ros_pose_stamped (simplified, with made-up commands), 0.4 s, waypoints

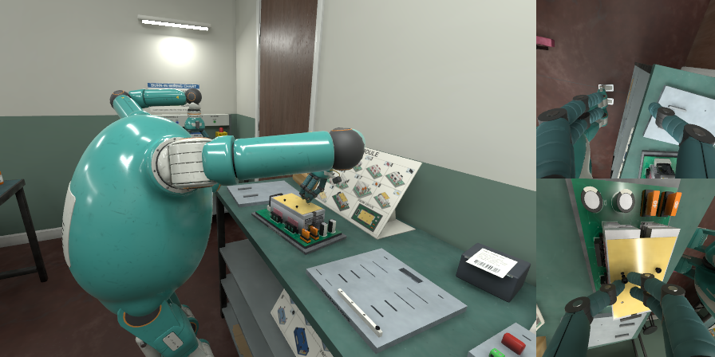R 486 -135 122, -24 26 -93, -97 -8 23, 4, tips 0 -10 146, 12 10 147, -12 13 146. L 267 405 218, -1 0 -100, 100 0 -1, 62, tips 0 41 146, 12 -38 146, -12 -38 146. Base. Camera -145 -787 482, 54 78 -31, 83 -56 2
right_pose: {position: {x: 0.4856, y: -0.1352, z: 0.1217}, orientation: {x: -0.711, y: 0.680, z: 0.181, w: 0.010}}
right_gripper: {position: 0.0041}
right_thumb: {thumb_x: 0.0000, thumb_y: -0.0097, thumb_z: 0.1456}
right_index: {index_x: 0.0115, index_y: 0.0100, index_z: 0.1469}
right_middle: {middle_x: -0.0115, middle_y: 0.0131, middle_z: 0.1464}
left_pose: {position: {x: 0.2671, y: 0.4053, z: 0.2185}, orientation: {x: -0.709, y: -0.705, z: 0.004, w: 0.002}}
left_gripper: {position: 0.0619}
left_thumb: {thumb_x: 0.0000, thumb_y: 0.0406, thumb_z: 0.1455}
left_index: {index_x: 0.0115, index_y: -0.0385, index_z: 0.1465}
left_middle: {middle_x: -0.0115, middle_y: -0.0385, middle_z: 0.1464}
base: {forward: 0.0000, left: 0.0000, turn_left: 0.000}

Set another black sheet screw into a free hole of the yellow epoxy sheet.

right_pose: {position: {x: 0.4848, y: -0.1340, z: 0.1147}, orientation: {x: -0.713, y: 0.684, z: 0.156, w: 0.002}}
right_gripper: {position: 0.0022}
right_thumb: {thumb_x: 0.0000, thumb_y: -0.0086, thumb_z: 0.1451}
right_index: {index_x: 0.0115, index_y: 0.0082, index_z: 0.1462}
right_middle: {middle_x: -0.0115, middle_y: 0.0125, middle_z: 0.1459}
left_thumb: {thumb_x: 0.0000, thumb_y: 0.0399, thumb_z: 0.1455}
left_index: {index_x: 0.0115, index_y: -0.0388, index_z: 0.1465}
left_middle: {middle_x: -0.0115, middle_y: -0.0391, middle_z: 0.1465}
base: {forward: 0.0000, left: 0.0001, turn_left: 0.000}
